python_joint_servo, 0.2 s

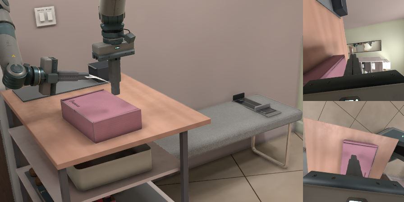R joints 87 -1 -123 76 97 -53 -24, 597 82 884, -1 6 -100, -99 -16 0, 0. L joints 48 47 -117 112 -43 -92 34, 558 301 883, 97 14 -20, 20 3 98, 0. Torso joints 849. Base. Camera 178 -1142 1331, 38 85 -36, 90 -42 -5
right.servo_j([1.521, -0.017, -2.154, 1.328, 1.697, -0.931, -0.413])
right.gripper.move(0.000)
left.servo_j([0.842, 0.816, -2.043, 1.956, -0.752, -1.604, 0.595])
left.gripper.move(0.000)
torso.move(0.849)
base.move(0.000, 0.000, 0.000)

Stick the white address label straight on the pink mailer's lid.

right.servo_j([1.520, -0.017, -2.154, 1.327, 1.697, -0.930, -0.413])
left.servo_j([0.800, 0.685, -2.021, 1.969, -0.736, -1.722, 0.512])
